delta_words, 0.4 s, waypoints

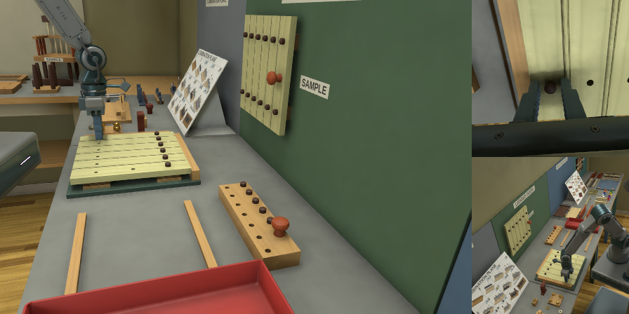R -396 345 970, 0 100 0, 32 0 -95, 25. Base. Camera 1212, 2 38 92, 100 -5 0

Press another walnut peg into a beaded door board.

R up 9 B500500500
